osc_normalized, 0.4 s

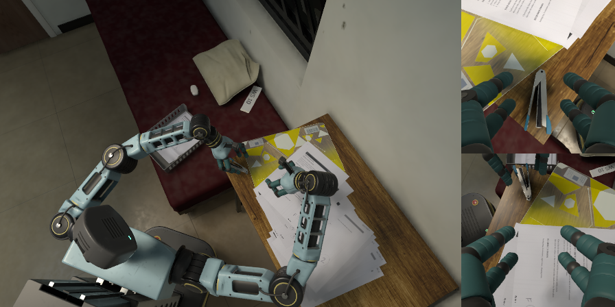R 435 -389 881, 23 49 -84, 90 -43 0, 50, tips 18 -33 131, 19 33 131, -19 33 131, -19 -33 131. L 476 -231 804, -8 -61 -79, -99 13 0, 56, tips 19 36 131, 19 -36 131, -19 -36 131, -19 36 131. Camera 85 -377 1814, 38 17 -91, 32 -95 -4

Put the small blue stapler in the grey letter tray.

[0.000, 0.000, 0.000, 0.000, 0.000, 0.000, 0.10, 0.000, 0.000, 0.000, 0.000, 0.000, 0.000, 0.000, 0.000, 0.000, 0.000, 0.000, 0.000, -0.007, 0.009, -0.121, 0.000, 0.000, 0.000, 0.23, 0.000, -0.002, -0.003, 0.000, 0.000, -0.002, 0.000, -0.005, -0.002, 0.000, 0.005, -0.002]
